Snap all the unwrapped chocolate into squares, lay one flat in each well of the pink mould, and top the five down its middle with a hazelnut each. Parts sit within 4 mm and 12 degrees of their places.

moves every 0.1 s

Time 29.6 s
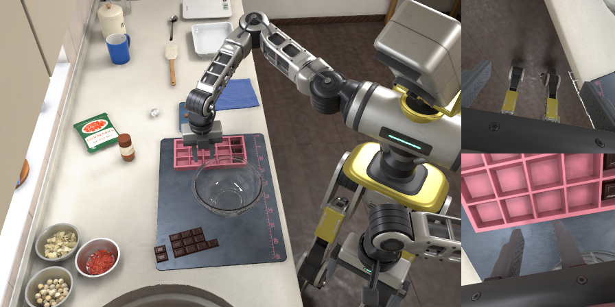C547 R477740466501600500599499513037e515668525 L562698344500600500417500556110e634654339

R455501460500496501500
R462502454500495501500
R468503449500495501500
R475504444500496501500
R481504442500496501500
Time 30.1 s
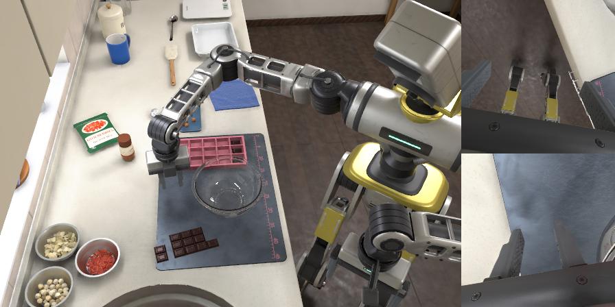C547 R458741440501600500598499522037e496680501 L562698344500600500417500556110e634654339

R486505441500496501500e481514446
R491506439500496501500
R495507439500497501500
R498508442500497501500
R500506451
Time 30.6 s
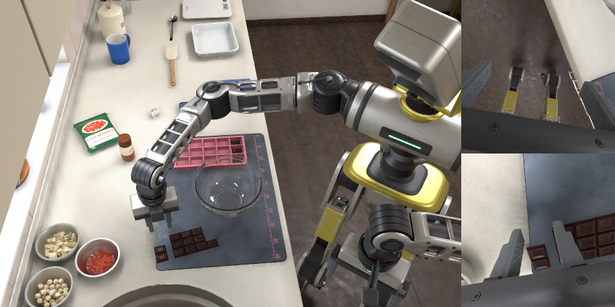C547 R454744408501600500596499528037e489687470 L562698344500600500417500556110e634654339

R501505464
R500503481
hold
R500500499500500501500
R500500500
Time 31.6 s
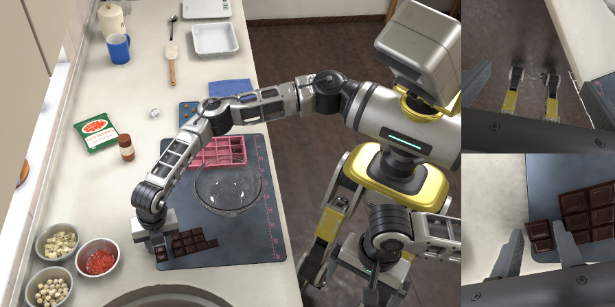C547 R454749398500600500596500528037e490690460 L562698344500600500417500556110e634654339

R500505500
R500502500500500500490
hold
hold
hold
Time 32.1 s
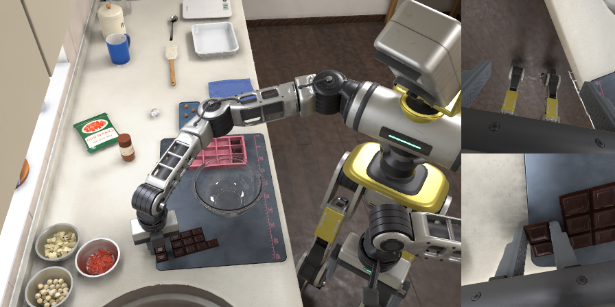C547 R454751398500600500596500528029e490690459 L562698344500600500417500556110e634654339

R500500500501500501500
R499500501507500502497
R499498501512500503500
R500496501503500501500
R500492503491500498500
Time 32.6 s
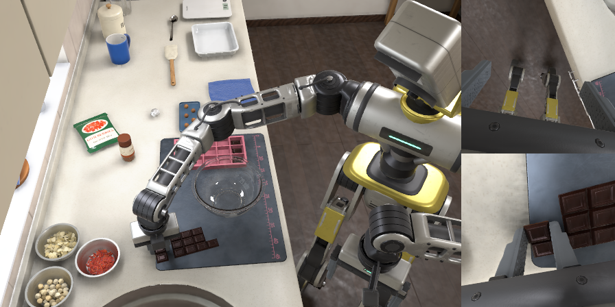C547 R454750397498600508596500528029e491690456 L562698344500600500417500556110e634654339

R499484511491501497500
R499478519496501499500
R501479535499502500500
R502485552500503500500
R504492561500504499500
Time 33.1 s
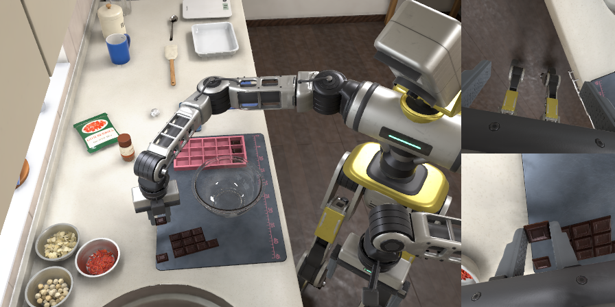C547 R454740417499600500597501524029e489686476 L562698344500600500417500556110e634654339

R507497562500504499500
R512499561500504499500
R516500560500504499500
R521500558500504500500
R525501556501504500500
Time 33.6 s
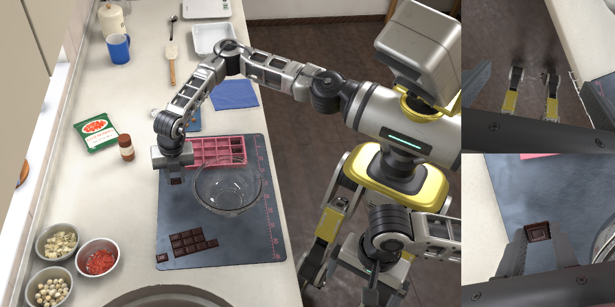C547 R463740450499600500599501517029e500677508 L562698344500600500417500556110e634654339

R529502554501504499500e534478544
R533502552500504499500e539479541
R535502551500504499500e544479539
R537502550500503499500
R538503548500503499500
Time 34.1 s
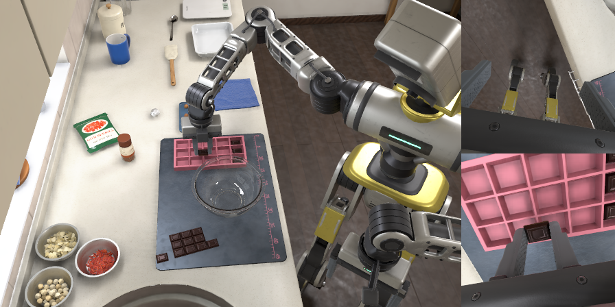C547 R481741478500600500600500510029e522664530 L562698344500600500417500556110e634653339

R537503546
R531502538500502500500e544489516
R523502528
R512501515
hold
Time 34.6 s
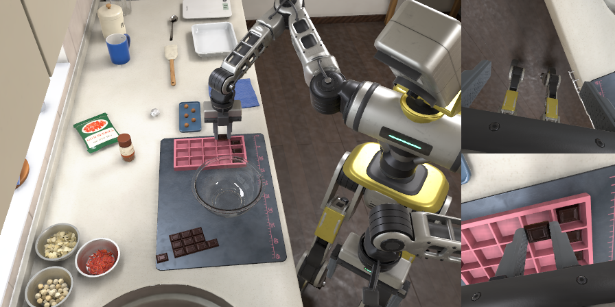C547 R494742493499600499600501507029e543658538 L562698344500600500417500556110e634654339

R500501500
hold
R500501500
R500506500
R500511500
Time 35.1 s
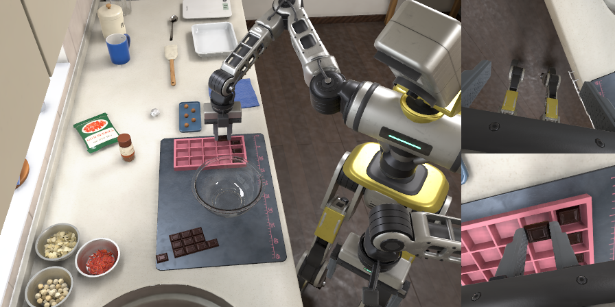C547 R494744493500600500600500507029e542658538 L562698344500600500417500556110e634654339

R499510500
R499507500
R500503500
R501501500500500500508
hold
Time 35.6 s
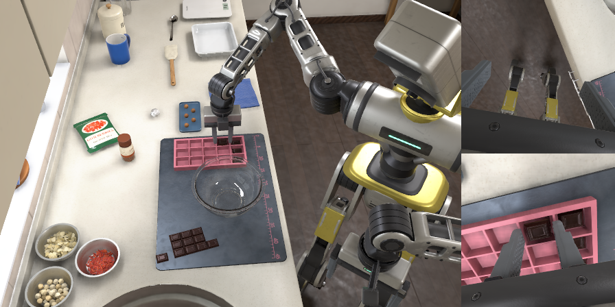C547 R494747493500600500600500507037e541659537 L562698344500600500417500556110e634654339

R500500500
hold
R500499500
R500496500
R499492499
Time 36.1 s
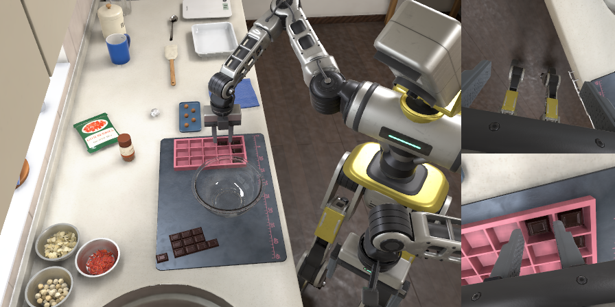C547 R494745493500600500600500507037e541658537 L562698344500600500417500556110e634654339

R491488491500499500500
R480487481
R469490468501498499500e461512487
R461494458501497500500e450519480
R459497452500496500500e448523474
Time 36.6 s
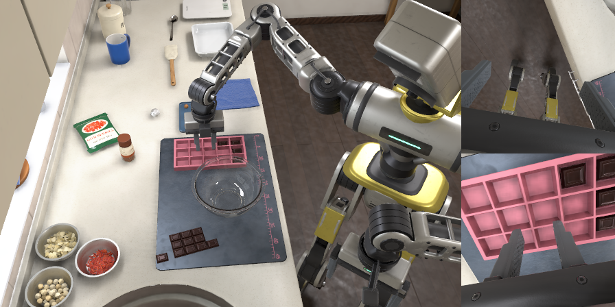C547 R479740477500600500599500511037e526663532 L562698344500600500417500556110e634654339

R460499450500496500500
R464500447500496500500
R468500445500496501500
R472501443500496501500
R477502441500496501500
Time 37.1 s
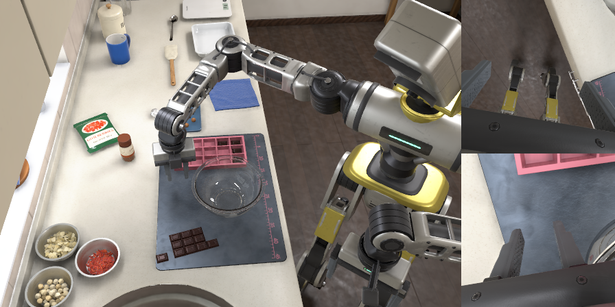C547 R461740447501600501598499519037e501676510 L562698344500600500417500556110e634654339

R482503439500496501500
R487504437499496501500
R491505437499496501500
R494506437500497501500e488511442
R496507437500497501500
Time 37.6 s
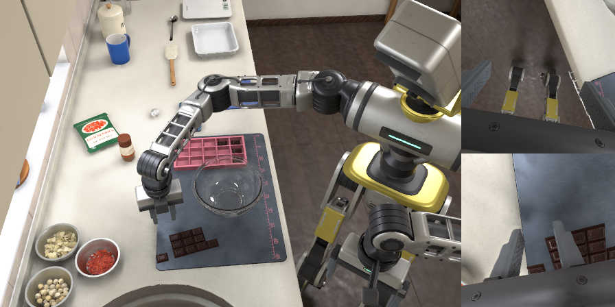C547 R456743412501600500597499525037e490686479 L562698344500600500417500556110e634654339

R498507438500497501500
R500507448
R500505462
R499503481
R500501494
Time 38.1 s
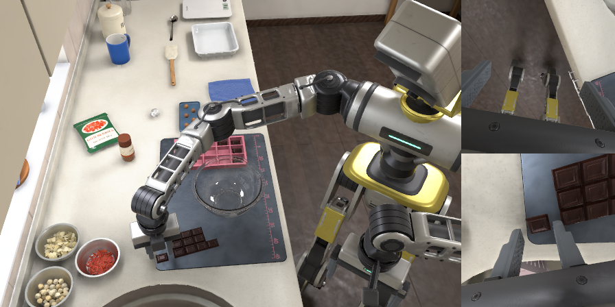C547 R456746392500600501596499527037e491689454 L562698344500600500417500556110e634654339

hold
hold
R500507500500499500500
R500513500
R500513500
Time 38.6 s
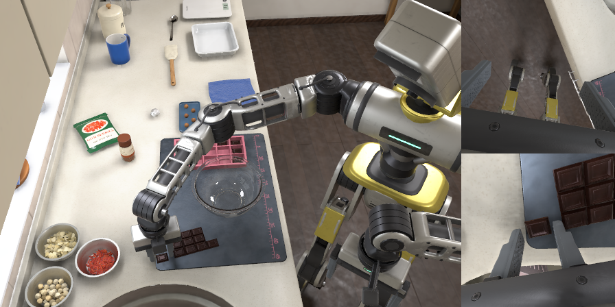C547 R456749392500600500596500528037e491690454 L562698344500600500417500556110e634654339

R500509500
R500505500
R500503500500500500490
hold
hold
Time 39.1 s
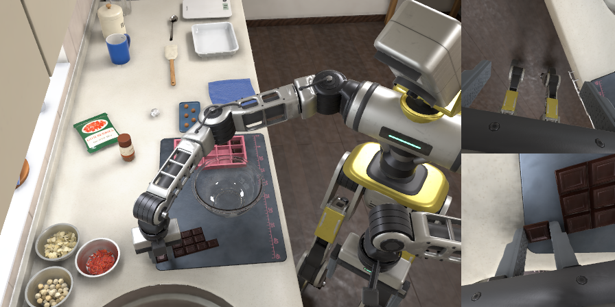C547 R456751392500600500596500528029e491691454 L562698344500600500417500556110e634654339

R501500500
R501499500
R500496500500500500497
R499490501
R499483508
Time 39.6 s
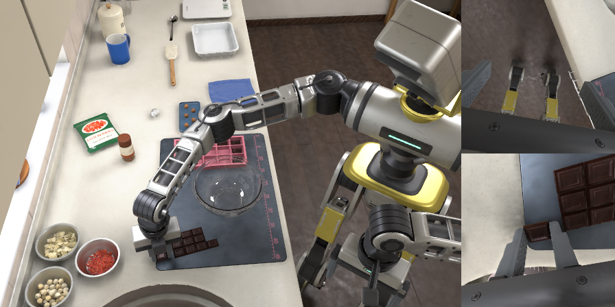C547 R456748392500600500596500528029e491690454 L562698344500600500417500556110e634654339

R500478519500501500500
R500480537500502500500
R500486553500503500500
R502492560500504500500
R504496561500504499500
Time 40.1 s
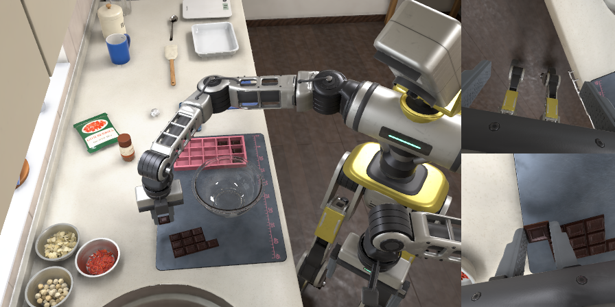C547 R456740417499600500597501523029e490686478 L562698344500600500417500556110e634654339

R507499562500504499500
R509500562500504499500
R513500560500504500500
R517501559500504500500
R522501557500504499500
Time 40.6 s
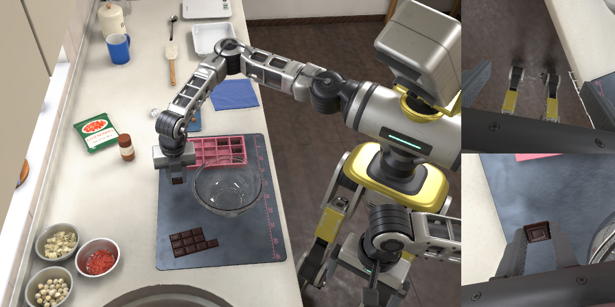C547 R463740450499600499599501516029e500677508 L562698344500600500417500556110e634654339

R528501554500504499500e534478543
R534502551501504499500
R539502547500504499500
R543503543500503500500
R544503538500503500500e546479525
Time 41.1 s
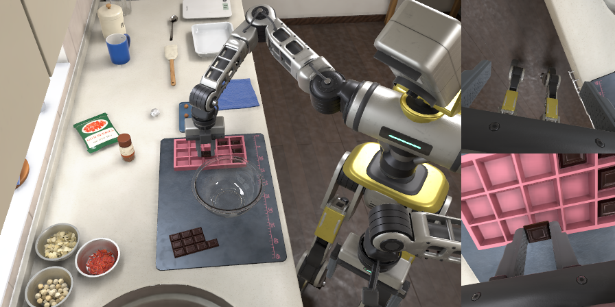C547 R484741476499600500600501509029e522663530 L562698344500600500417500556110e634654339

R539503530e540485518
R529502521e530490511
R516501511e516494505
Re504499501
hold
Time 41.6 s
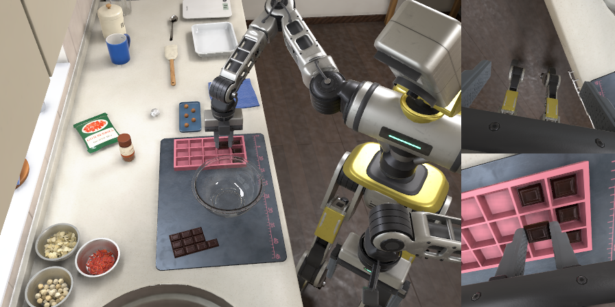C547 R495742484500600500600500508029e536658536 L562698344500600500417500556110e634654339

hold
R500506500
R500512500
R500511500
R500507500
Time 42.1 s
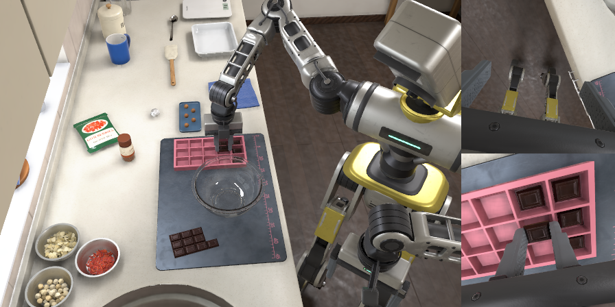C547 R495746484500600500600500508029e534659535 L562698344500600500417500556110e634654339

hold
R500501500500500500508
hold
hold
hold
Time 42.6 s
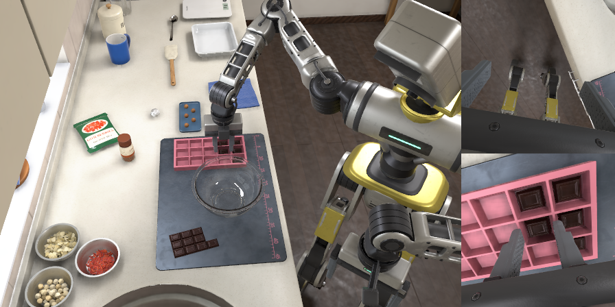C547 R495747484500600500600500508037e534659535 L562698344500600500417500556110e634654339

hold
R500496500
R499492499500499500540
R491488493500494500540
R481486484500488500537
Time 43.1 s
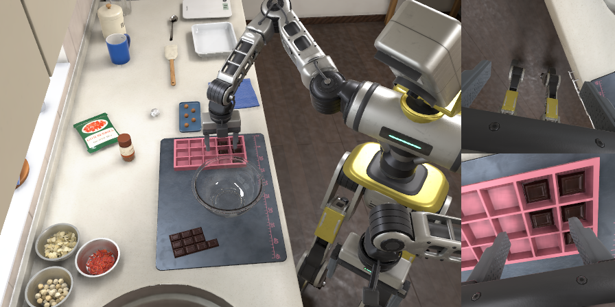C547 R492743482500600500599500514079e534659535 L562698344500600500417500556110e634654339

R469489471500479500500e466515486
R462494461500471500500e455521478
R460498454500466500500e451524470
R463499452501463500500
R469500449500461501500
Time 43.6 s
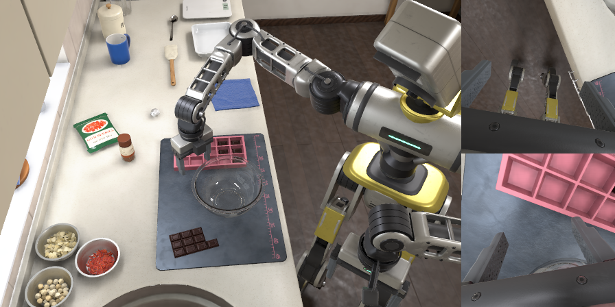C547 R472740459501600500573499568079e511670521 L562698344500600500417500556110e634654339

R475501448500461501500
R481502446500461501500
R486503444500461501500
R491505442500461500500
R495506440499463500500
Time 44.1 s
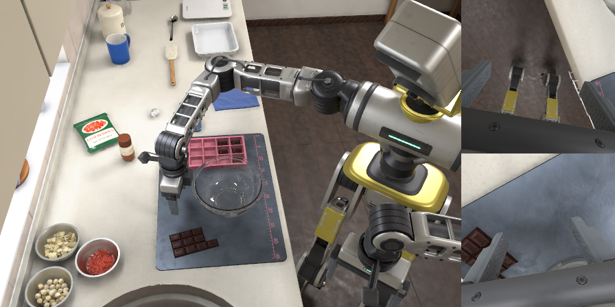C547 R464742427501600500508499600079e494682496 L562698344500600500417500556110e634654339

R498508439499466501500e486515447
R501509441500471501500e490510446
R502507451500481501500
R503506464499491501500
R502504481
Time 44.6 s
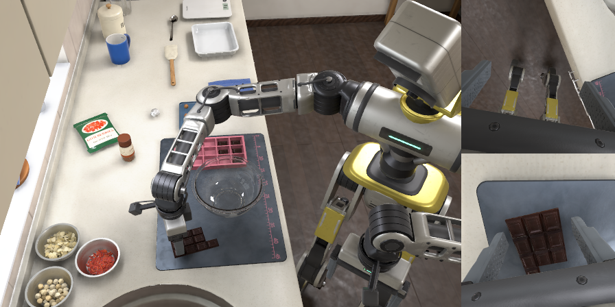C547 R465746402500600500470500596079e489688470 L562698344500600500417500556110e634654339

R500501494500500500500
hold
hold
R500507501
R500513501
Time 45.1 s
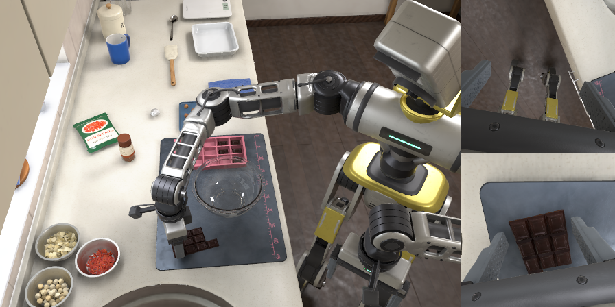C547 R465748401500600500470500596079e489689469 L562698344500600500417500556110e634654339

R500513501
R500509500
R500505499
R500502500500500500497
hold
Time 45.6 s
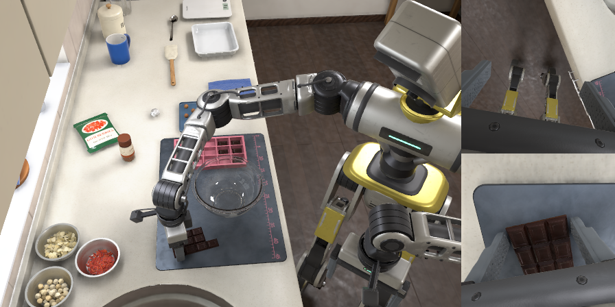C547 R465751401500600500470500596076e490690468 L562698344500600500417500556110e634654339

R500500500500500500497
hold
R500500500500500500497
hold
R500500500499500501500
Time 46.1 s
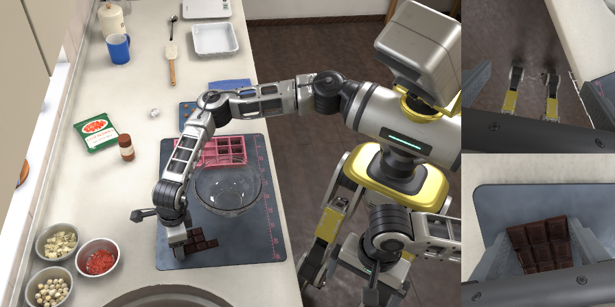C547 R465751401500600500470500596071e490690468 L562698344500600500417500556110e634654339

R500499500498500505500
R498499500497500508500
R492500498500500502500
R488501496502500494500
R491501496502500493497
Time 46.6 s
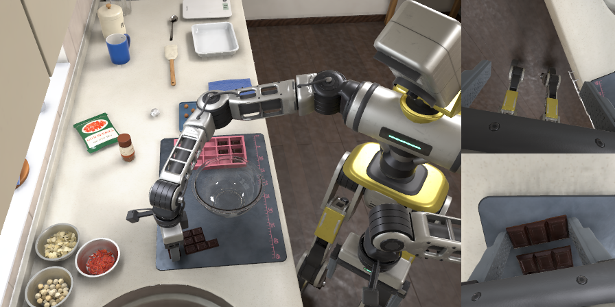C547 R462751400498600499470500596071e490690467 L562698344500600500417500556110e634654339

R496500499501500497510
R499500500500500500508
hold
hold
R500499500
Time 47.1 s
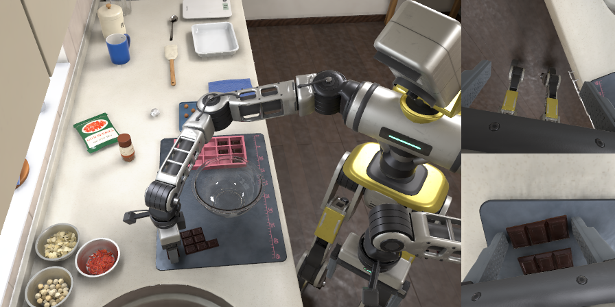C547 R461751400500600500470500596079e490691466 L562698344500600500417500556110e634654339

R500495500
R500490500500503500497
R500489500500518500500
R500491501500533500497
R499494503500540500500
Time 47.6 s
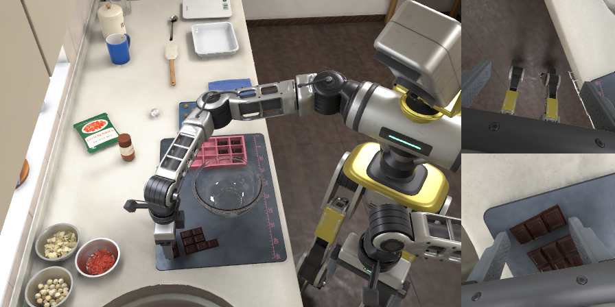C547 R461747400500600500504500600073e490689466 L562698344500600500417500556110e634654339

R499496504500542500497
R499498505500543500500
R498499506500542500497
R498500506500542500500
R498500506500542500497
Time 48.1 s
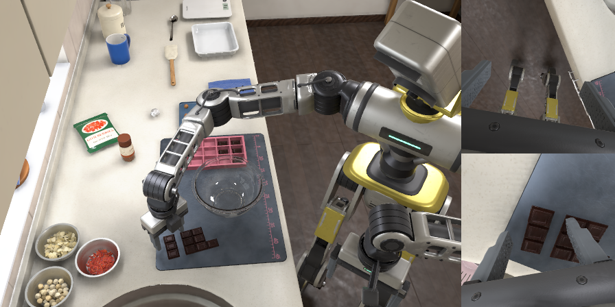C547 R460746403500600500575500566063e490690469 L562698344500600500417500556110e634654339

R498500508500540500500
R498500509500535500497
R499500505500521500500
R500500501500507500497
R500500500
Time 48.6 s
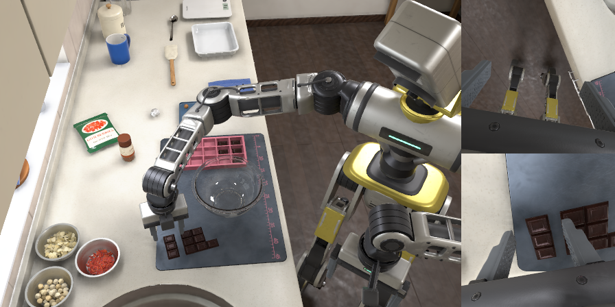C547 R459746406500600500595500530058e490690471 L562698344500600500417500556110e634654339

R500500500500500500497
hold
R500500500500500500497
hold
R500501500500500500485
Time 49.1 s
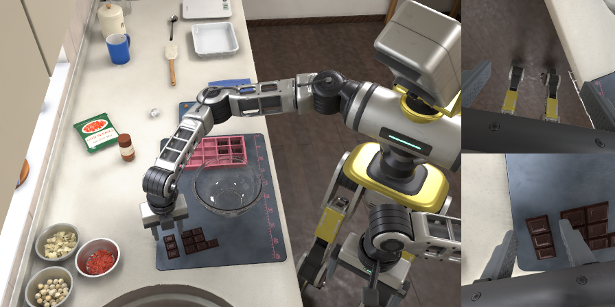C547 R459746406500600500596500530052e490690471 L562698344500600500417500556110e634654339

R500506500
R500512500
R500513499
R500510499
R500506500
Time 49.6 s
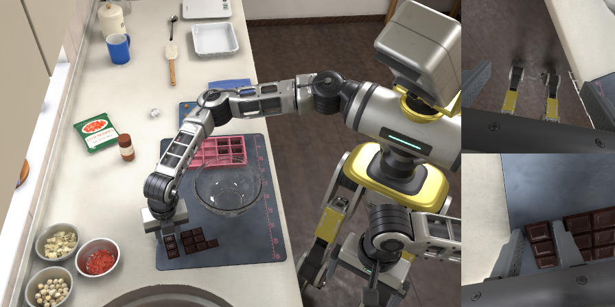C547 R459751406500600500596500529037e490691471 L562698344500600500417500556110e634654339

R500502500500500500490
hold
hold
R500500500506500502500
R500499501512500504497
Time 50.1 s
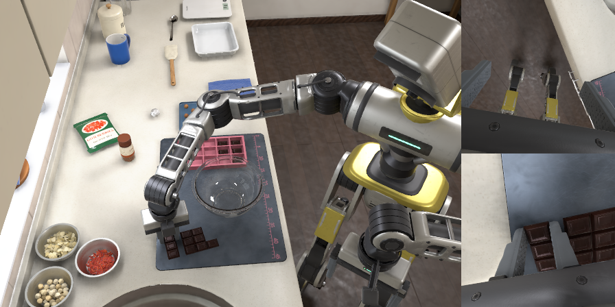C547 R459751406499600504596500529029e490692469 L562698344500600500417500556110e634654339

R500496501505500501500
R499493503492500497500
R498485511490501497500
R498476519495502499500
R498477535499503500500
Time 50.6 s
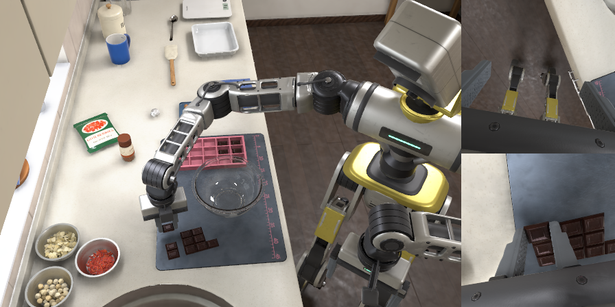C547 R458743412500600500596501528029e490689476 L562698344500600500417500556110e634654339

R498485554500504500500
R501493565500505499500
R506497567500505499500
R513499565500506500500
R520500563500506500500
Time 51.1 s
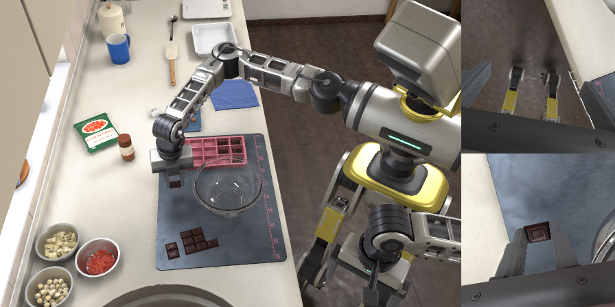C547 R462740447499600499598501518029e498678506 L562698344500600500417500556110e634654339

R530501558501506499500
R539502553501505499500e539471542
R548503544500505499500e543475538
R554503535500505499500e544476532
R551503525500503499500e538481523
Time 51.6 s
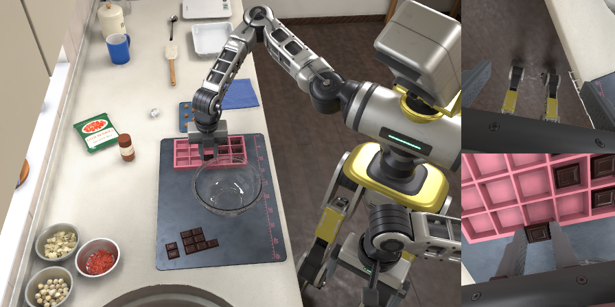C547 R484741471500600500600500509029e520662528 L562698344500600500417500556110e634654339

R541503516e530485516
R524503508500501500500
hold
R501500500
hold
R500500500
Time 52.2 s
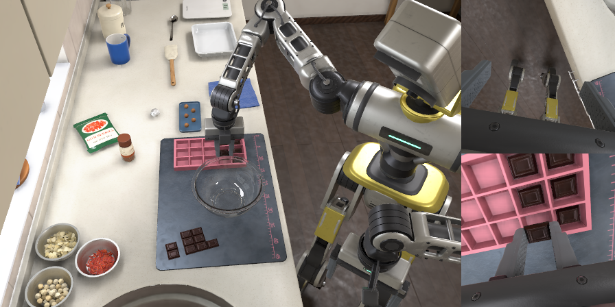C547 R495742475500600500600500507029e529658532 L562698344500600500417500556110e634654339

R500505500
R500511500
R500511500
R500507500
R500504500
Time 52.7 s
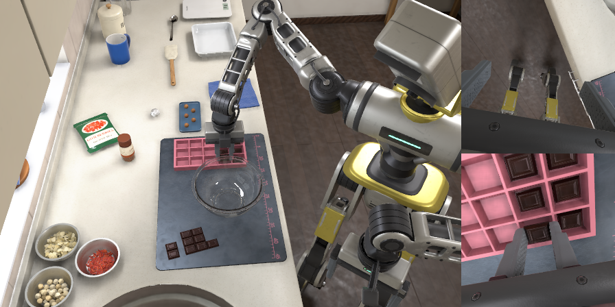C547 R496746475500600500600500507029e527659531 L562698344500600500417500556110e634654339

R500502500500500500508
hold
hold
hold
hold
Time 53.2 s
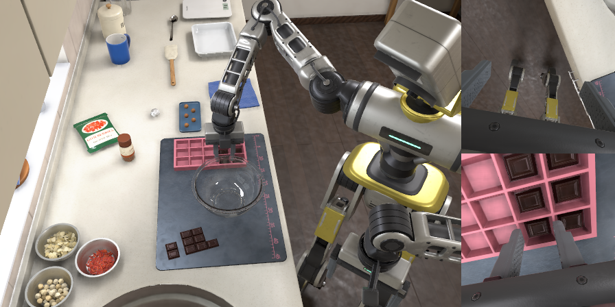C547 R496747475500600500600500507037e527659531 L562698344500600500417500556110e634654339

R500497500
R499493500
R491488498500499500500
R479486494
R464489487500498500500
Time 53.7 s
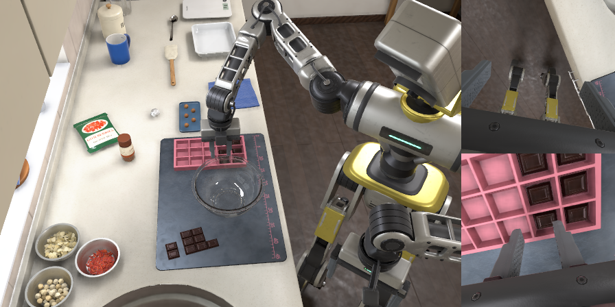C547 R493743474500600500600500508037e526659531 L562698344500600500417500556110e634654339

R451493479500496500500
R448497471501496500500
R452499464500496500500
R459500456500495500500
R466501449500495501500
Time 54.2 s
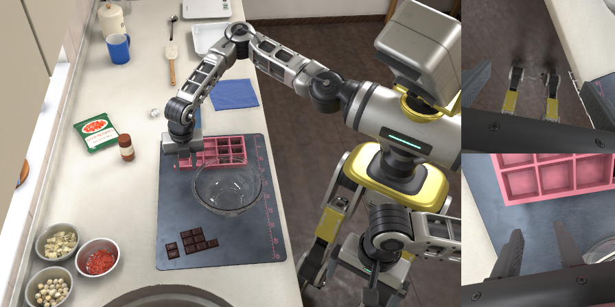C547 R466740457501600500599499516037e505671515 L562698344500600500417500556110e634654339

R476503444500495501500
R484504441500495501500
R492505439500495501500e478523448
R497506438500495501500e483518447
R502507439500495501500e488516447
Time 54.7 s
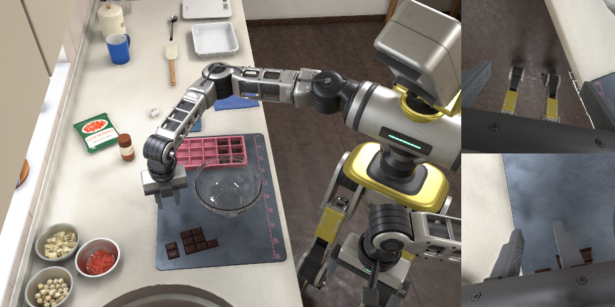C547 R458742428501600500597499524037e492685488 L562698344500600500417500556110e634654339

R506508440500496501500e493514448
R507507449e497510455
R507506462500499501500e499505465
R504504479e500503480
R501502492
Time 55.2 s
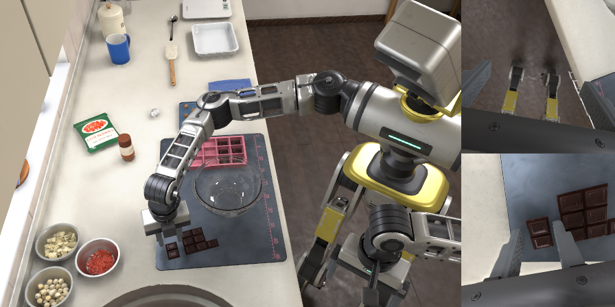C547 R461746400500600501596500530037e490690466 L562698344500600500417500556110e634654339

hold
hold
R501506500
R501513500
R501513500
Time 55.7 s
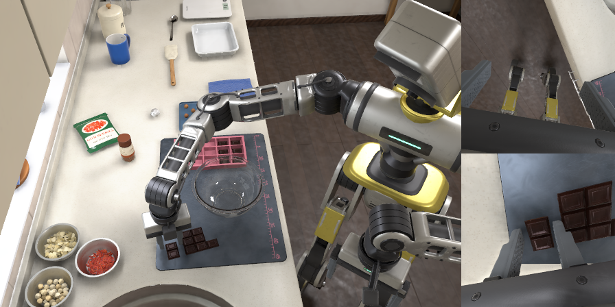C547 R461749400500600500596500529037e490691466 L562698344500600500417500556110e634654339

R500509500
R500505500
R500502500500500500490
hold
R500500500501500500500
